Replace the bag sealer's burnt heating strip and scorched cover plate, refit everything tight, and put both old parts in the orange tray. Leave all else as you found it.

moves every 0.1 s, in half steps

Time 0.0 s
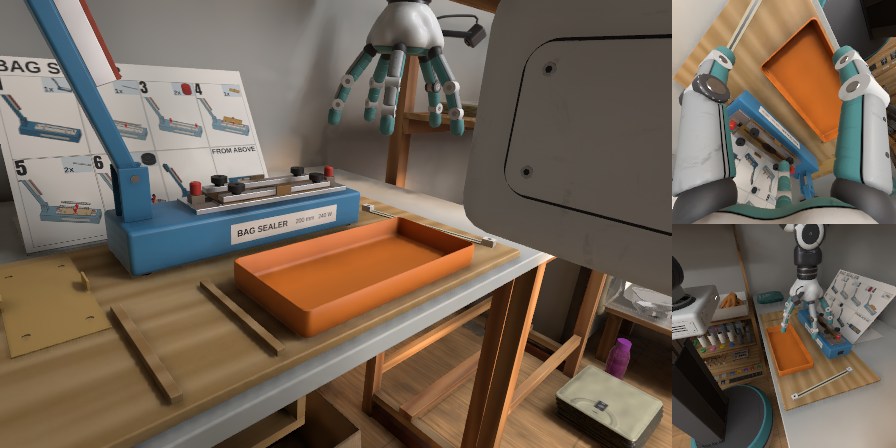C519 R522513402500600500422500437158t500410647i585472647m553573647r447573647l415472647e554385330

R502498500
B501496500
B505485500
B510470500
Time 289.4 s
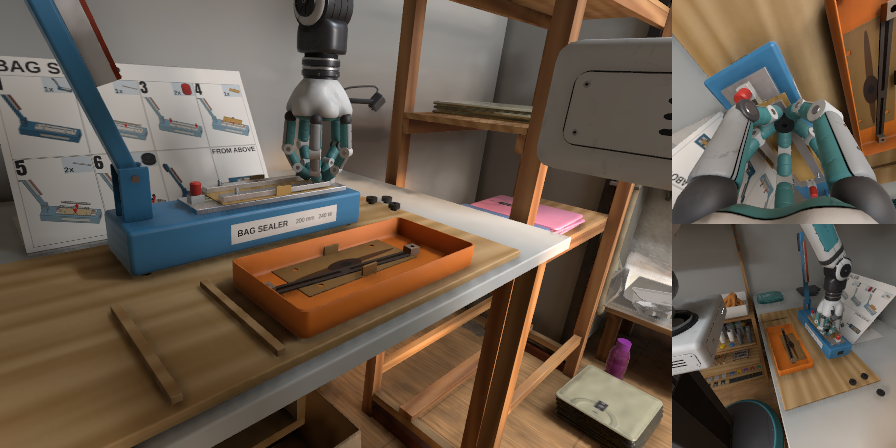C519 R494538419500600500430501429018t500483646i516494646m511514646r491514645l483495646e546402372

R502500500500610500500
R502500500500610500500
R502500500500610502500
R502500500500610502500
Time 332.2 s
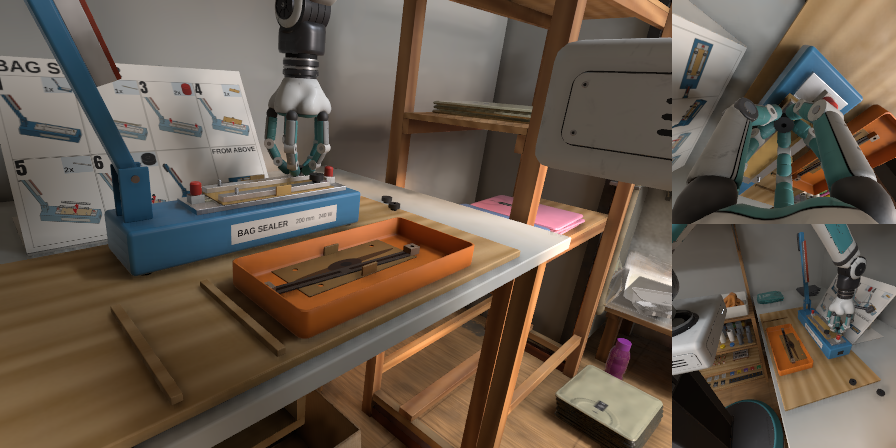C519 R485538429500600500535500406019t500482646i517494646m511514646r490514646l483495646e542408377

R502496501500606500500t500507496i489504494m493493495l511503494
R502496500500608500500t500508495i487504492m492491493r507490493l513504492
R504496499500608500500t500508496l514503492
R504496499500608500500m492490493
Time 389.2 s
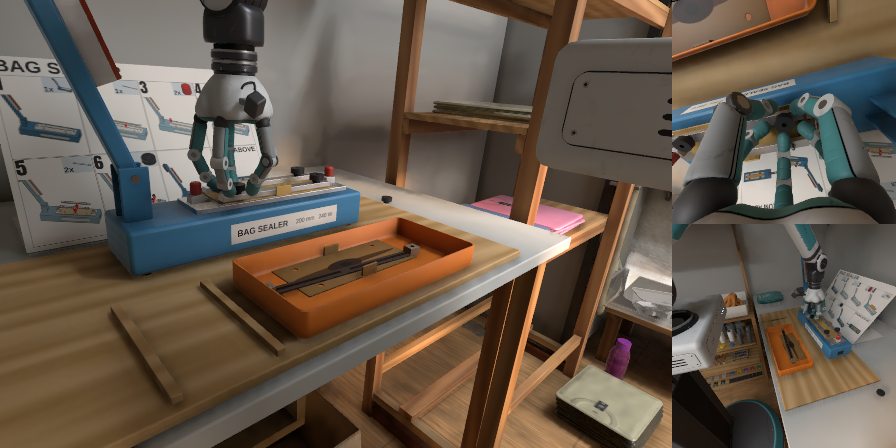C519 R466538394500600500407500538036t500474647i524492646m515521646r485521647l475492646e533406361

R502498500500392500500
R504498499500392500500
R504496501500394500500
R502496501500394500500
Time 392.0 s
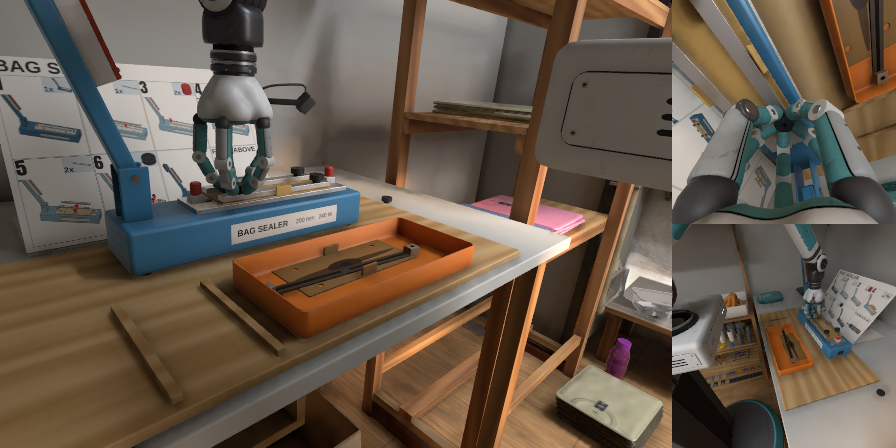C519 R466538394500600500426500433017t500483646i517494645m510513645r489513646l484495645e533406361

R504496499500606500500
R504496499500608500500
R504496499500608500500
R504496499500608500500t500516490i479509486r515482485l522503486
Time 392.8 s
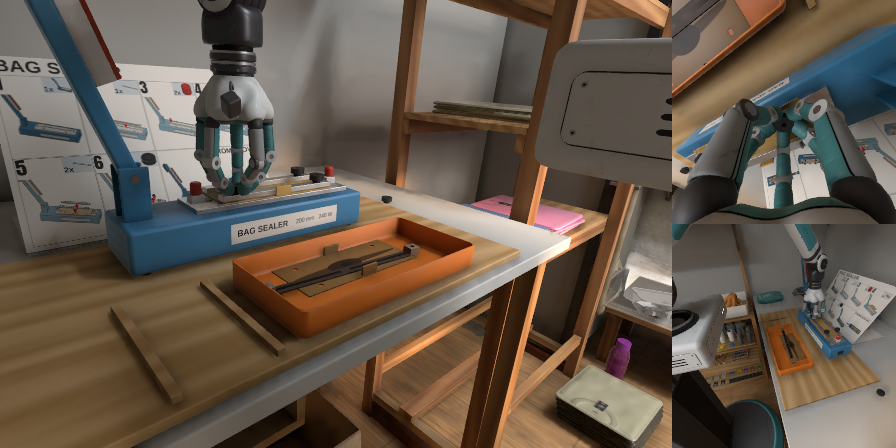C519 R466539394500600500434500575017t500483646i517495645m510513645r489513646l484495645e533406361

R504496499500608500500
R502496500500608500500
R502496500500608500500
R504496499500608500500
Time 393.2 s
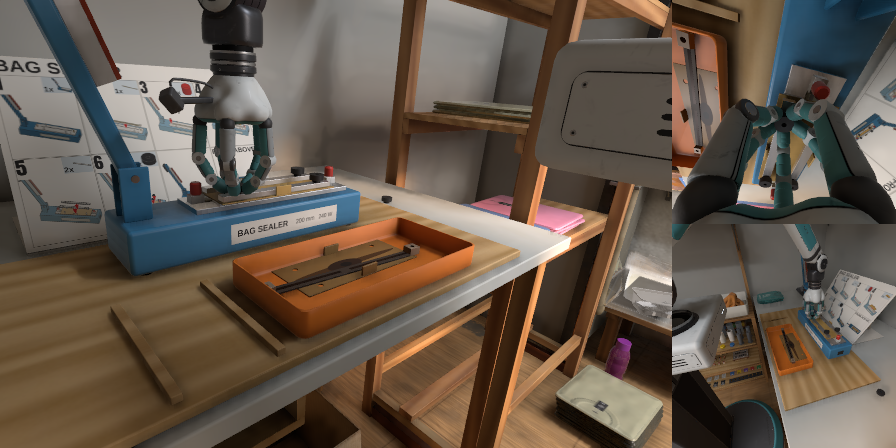C519 R466539394500600500508500600017t500484646i517495645m510513645r490513646l484495645e533406361

R504496499500608500500
R504496499500608502500
R504496499500608502500
R502496500500608500500
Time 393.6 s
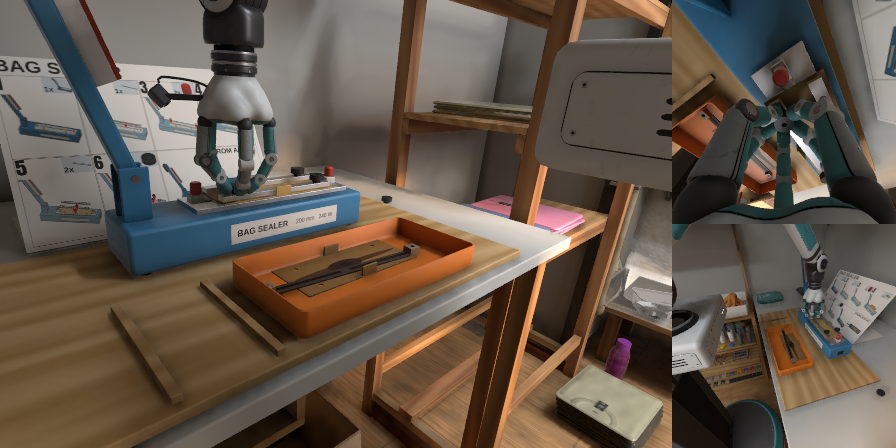C519 R466539394500600500577500564017t500483646i517495645m510513645r490513646l484495645e533406361

R502496500500608500500
R502494500500608500500
R502494500500606500500i479507486l522501486
R502496501500576500500
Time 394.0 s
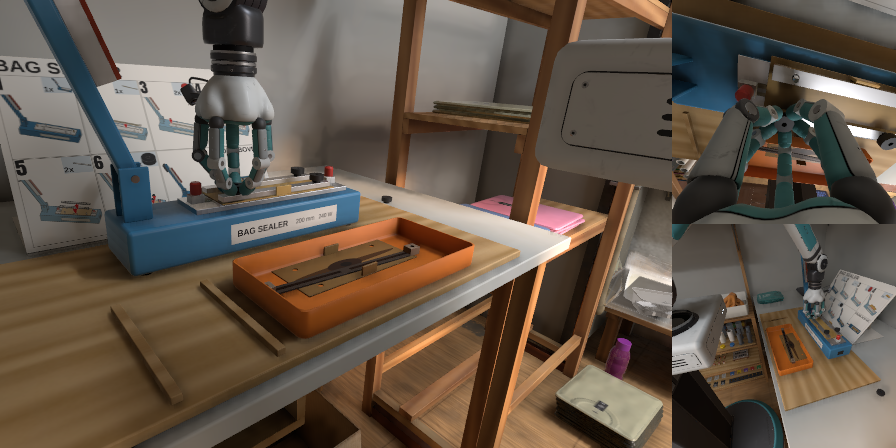C519 R466539394500600500600500491017t500483646i517494645m512512645r491514645l484496645e533406361

R502494501500534500500m483485486r512481486l523499487
hold
R502498500500498500500
Ri479510486m481486486r511481486l523498486
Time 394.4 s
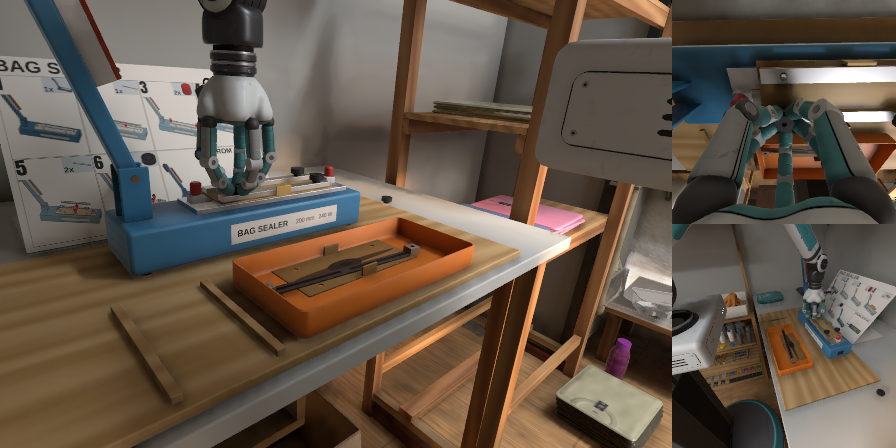C519 R466539394500600500597500477017t500483646i517494645m512512645r492514645l484496645e533407361

hold
hold
Rm481486486r510480486l523498486
Rt500512493i485507491m488489491r507486491l516501491
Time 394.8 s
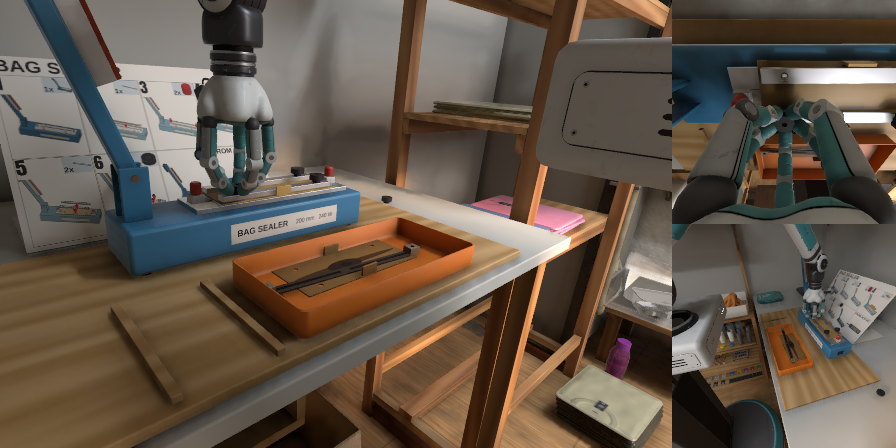C519 R466539394500600500598500478017t500483646i517494645m512512645r492514645l484495645e533407361

R504498501500498502500t500503499i495502498m496497498r502496498l505500498
R504498501500494502500t500499500i500499500m501500500r500501500l499500500
R504498499500494500500i501500500
R502498500500494500500t500499499m500501499
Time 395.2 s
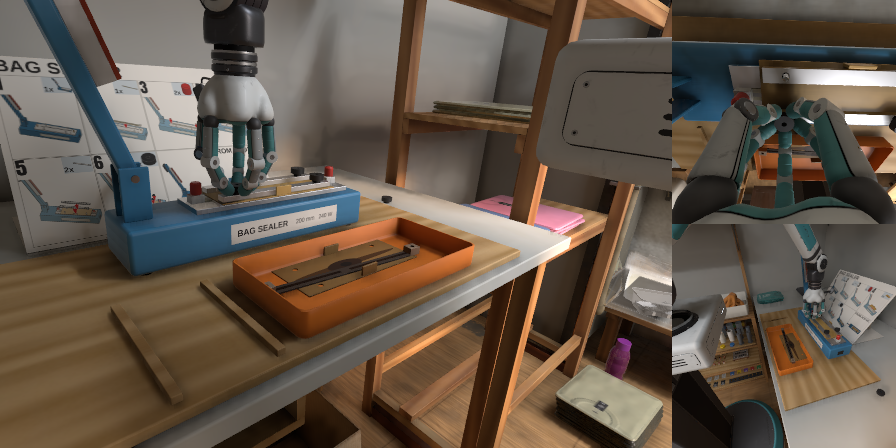C519 R466538394500600500598500481021t500481646i519493646m513513646r491516646l482496646e533406361

R502498500500494500500i501501499m500501499r500500499l500499499
Rt500497499i503500499m501503499r498502499l497498499
R504488499500498500500t500494500i506498500m503506500r495505500l494497500
R504476501500496500500t500494501i506498501m502506501r494506501l493496501
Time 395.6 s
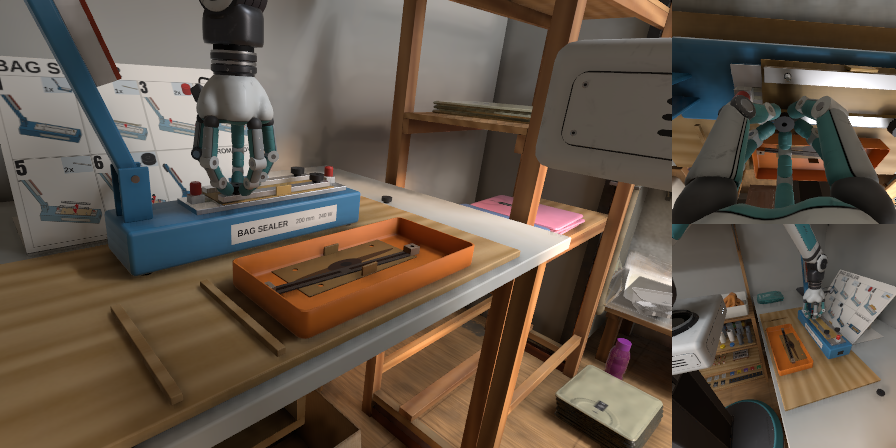C519 R466538394500600500599500484026t500479645i521493645m514516645r489517645l480494645e533406361

R508458506500488500500i504499501r496504501l496498501
R516450517500478500500i501500501l498499501
R533452533500464500500
R548466552500454500500
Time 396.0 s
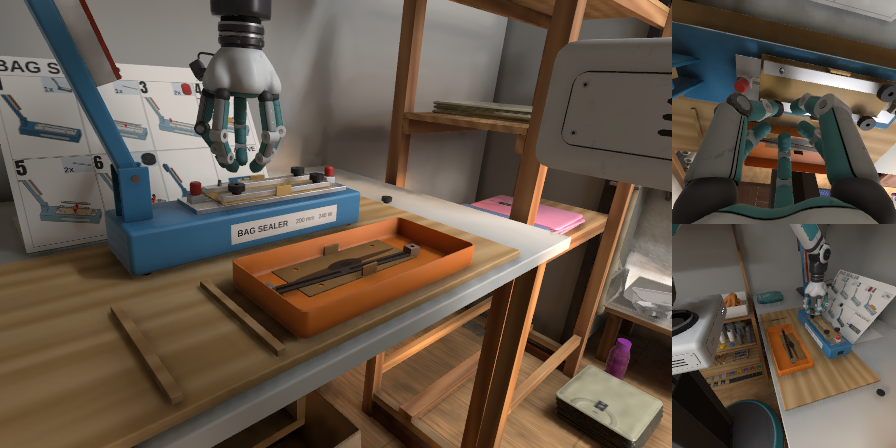C519 R469529398500600500600500501035t500475646i525492647m515520646r485521646l475492646e539401360

R563486571500448500500
R572502583500446500500
R578508590500444500500
R578508590500444500500t500499500
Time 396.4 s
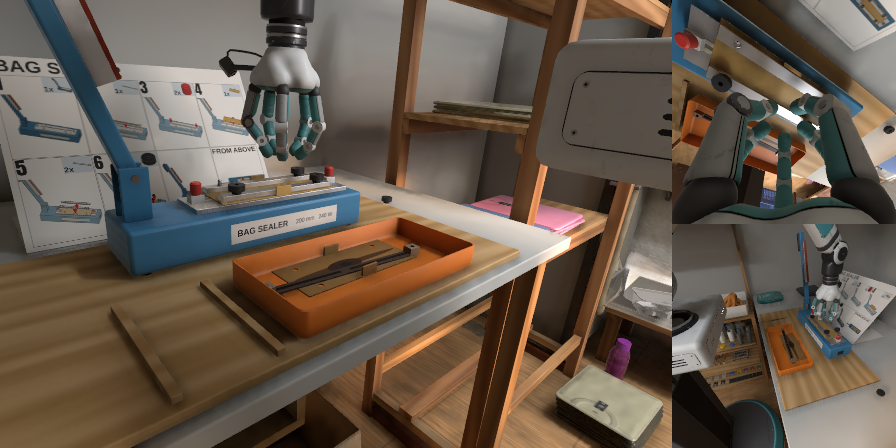C519 R483528415499600500592501539035t500475646i525492647m515520646r485521646l475492646e545400368

R578508590500444500500
R578510590502444500500
R579510590502444500500
R579510588500444500500
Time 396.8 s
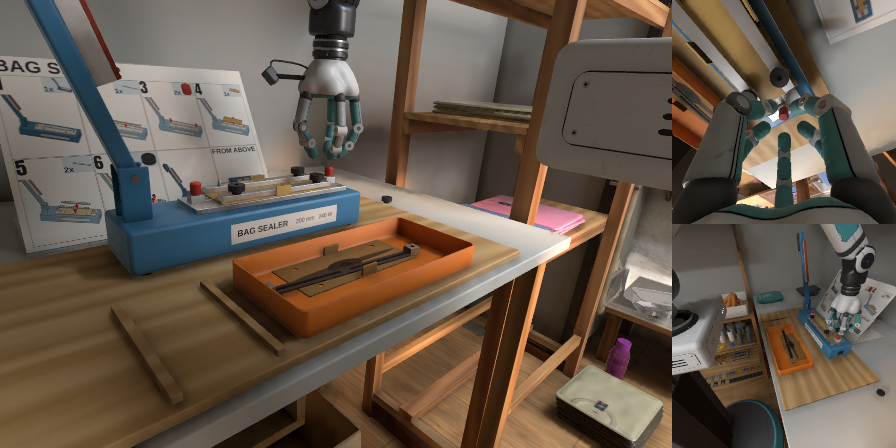C519 R499531435500600500569501573036t500474646i525492647m515520646r485521646l475492646e551402377

R578508590500444500500
R578510590502444500500
R578510590502444500500
R577510588502444500500
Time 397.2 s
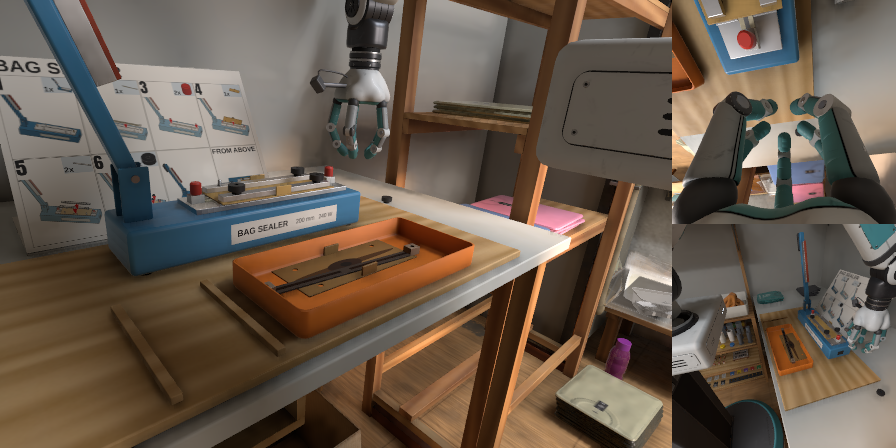C519 R515533455500600499534501594036t500474646i525492647m515520646r485521646l475492646e557407387

R577510588502444500500
R574516583500444500500
R560532570500444500500
R546550553502446500500
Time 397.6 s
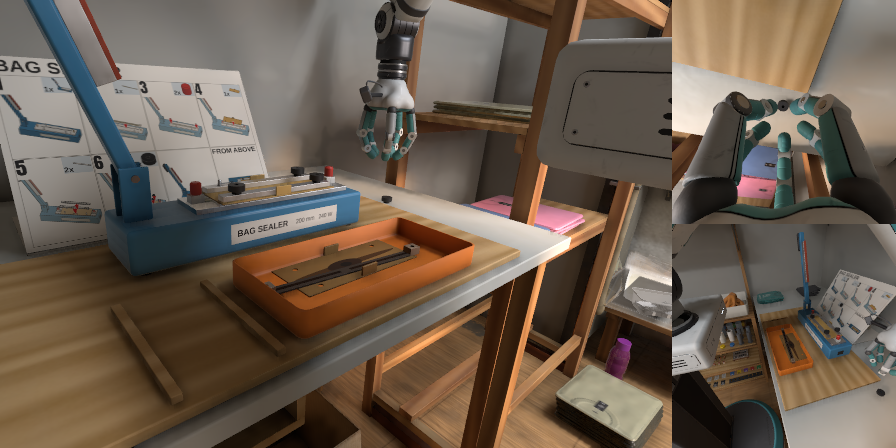C519 R529537472500600499493501600036t500474646i524492647m515520646r485521646l475492646e563415397

R528562532502454500500
R514564515502462500500
R505548503502474500500
R501530498502486500500
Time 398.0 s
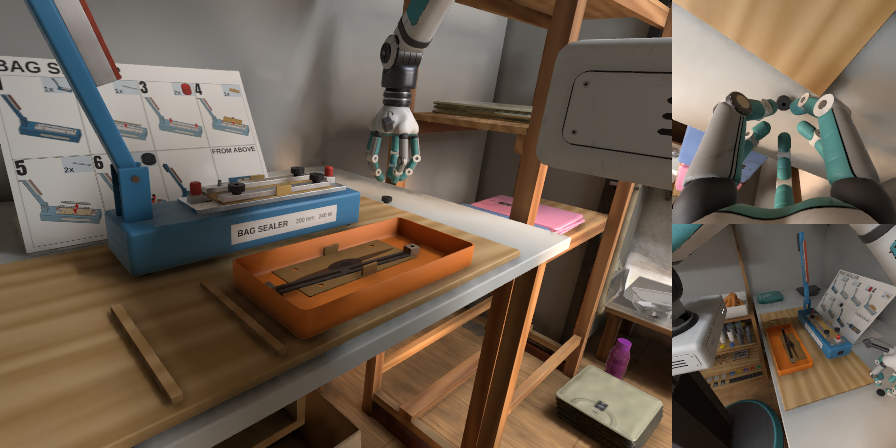C519 R533550477500600499465501594036t500474646i524492647m515520646r485521646l475492646e563424403

R501512498
hold
hold
hold
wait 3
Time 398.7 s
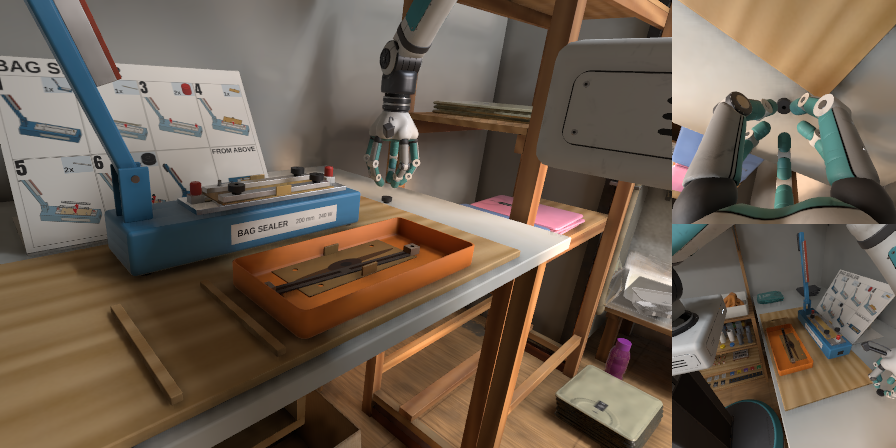C519 R533552477500600500463500593036t500474646i524492647m515520646r485521646l475492646e562425404

R501500498500494500500
R501500498500486500500
R502502500500476500500
R502504500500468502500
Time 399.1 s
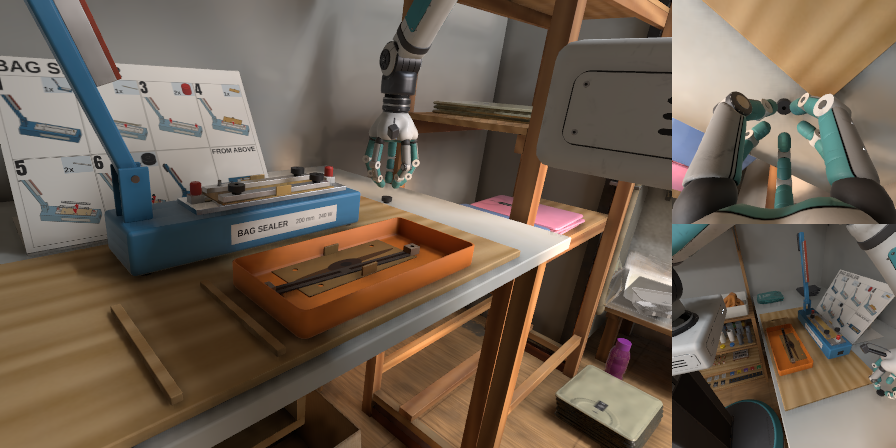C519 R533553477500600500451500587036t500474646i524492647m515520646r485521646l475492646e562425404

R501506498500464502500
R501506498500462500500
R500506498500462500500
R500508498500462500500
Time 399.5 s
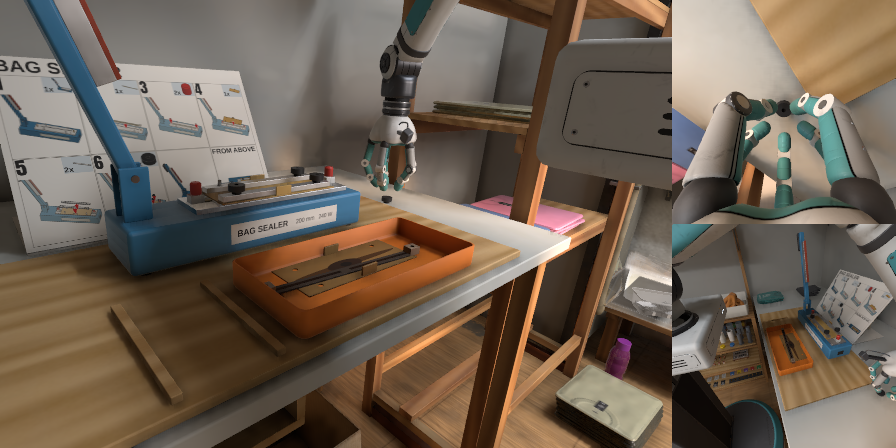C519 R533554477500600500429500570036t500474646i524492647m515520646r485521646l475492646e562426405

R501512498500466500500
R502516500500470500500
R502522500500480500500
R502528500500490500500t500501500i498501499m499500500r500499500l501500500
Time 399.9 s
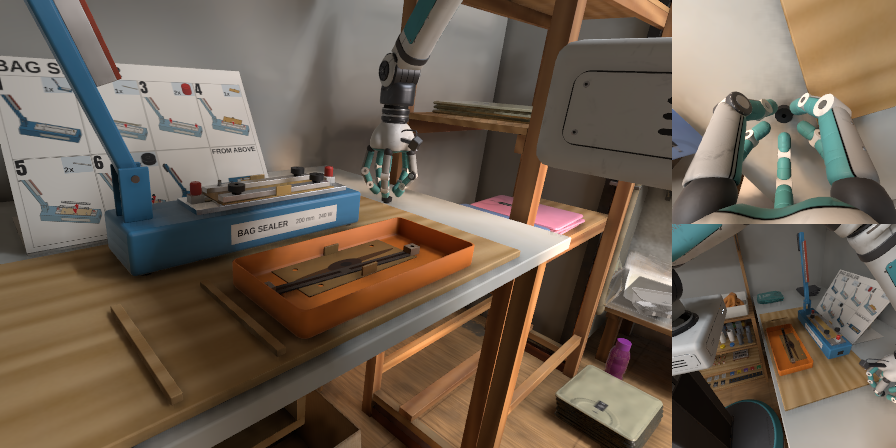C519 R533559477500600500417500556036t500474646i524492647m515520646r485521646l475492646e562428406

R501528498t500505500i495502499m497497500r502496500l504501500
R501518498t500508500i495502500m495494500r504493500l508502500
R501508498t500505500m498497500r503496500l504501500
Rt500505500i496501500m497497500r503496500l505502500
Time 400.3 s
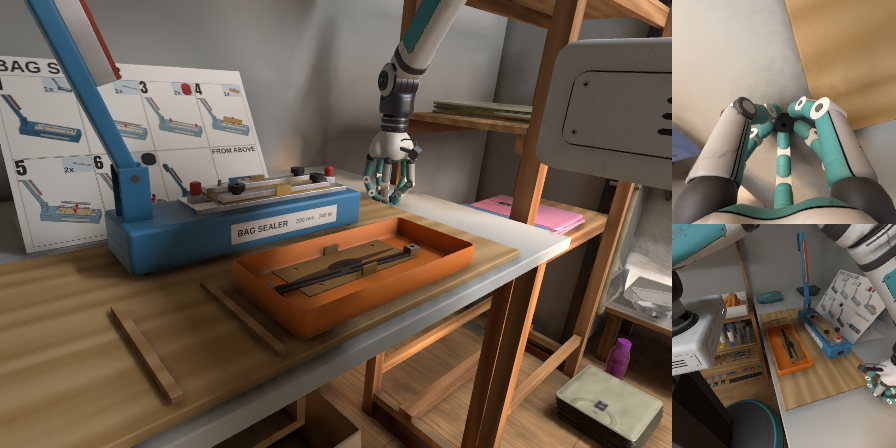C519 R533563477500600500417500555024t500480646i520494647m512516646r488516646l481493646e561431407

Rt500504500i495501500m497497500r503497500l504502500
Rt500503499i496501498m498497498r502497498l504502498
Rt500506496i492503495m495492495r506492495l509503495
Rt500509494i487504491m491488491r509488491l514504491
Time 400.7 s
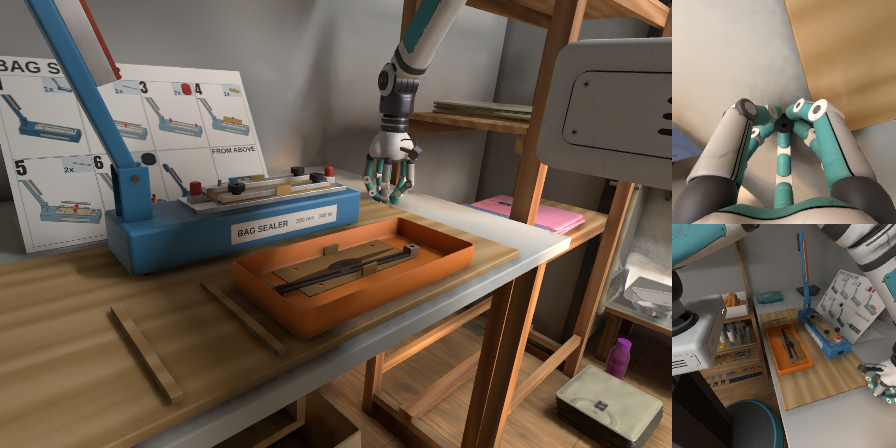C519 R533563477500600500417500555020t500483646i517495646m511515646r490514646l483494646e561431407

hold
Ri488504494r508489493
R500496500m492489493l512505493
R500488500
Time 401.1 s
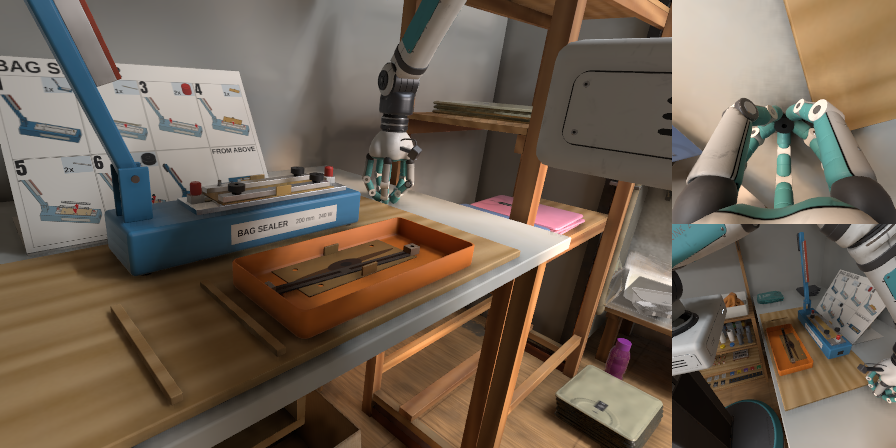C519 R533562477500600500417500555019t500483645i517495645m511514645r490514645l484494645e561431407

R501478498500496500500
R501458498500488500500
R501438498500476500500
R499418496500462500500
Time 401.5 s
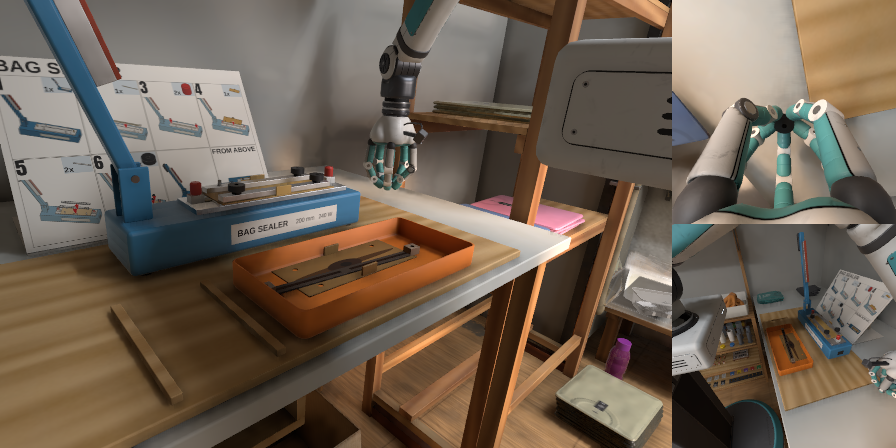C519 R533552477500600500410500544019t500483645i517495645m511514645r490514645l484494645e562426405

R494408493500450500500
R481414482500444500500
R467432467500440500500
R448456449500436500500i488503493m491490493l511506493
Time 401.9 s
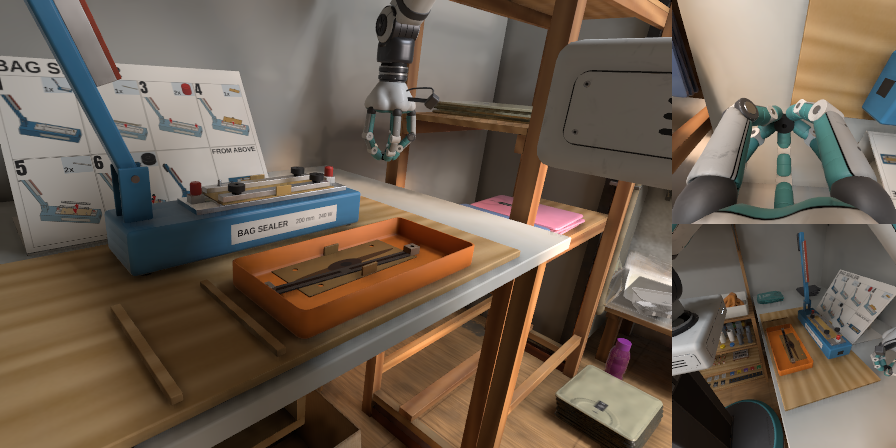C519 R528536472500600500400500503019t500483645i517495645m511514645r490514645l484494645e562415397

R435474438498436500500
R425488428498438500500
R422492424500438500500
R419492423500438500500
